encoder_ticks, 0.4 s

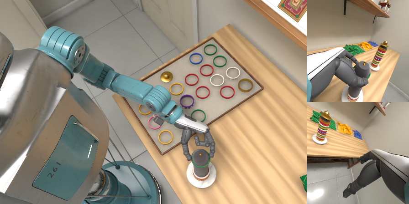R joints 42 48 -26 103 49 -81 20, 526 -316 306, 0 0 -100, 99 15 0, 96, tips 15 -12 123, 21 106 124, 4 106 125. L joints -11 18 -3 125 23 -47 60, 433 181 210, 38 -70 -60, -88 -48 0, 36, tips 16 -11 124, 15 -80 126, 6 -44 65. Torso joints 437. Base. Camera 536 -84 1119, -31 38 -87, 91 38 -15
2531,2591,1753,3225,2601,1124,2271,96,15,-12,123,21,106,124,4,106,125,1919,2251,2010,3471,2308,1510,2728,36,16,-11,124,15,-80,126,6,-44,65,437,0,0,2048

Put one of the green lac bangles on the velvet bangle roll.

2531,2591,1753,3225,2601,1124,2271,96,15,-12,123,21,106,124,4,106,125,1905,2246,1964,3283,2333,1711,2660,21,16,-18,124,15,-74,125,6,-44,66,437,0,0,2048
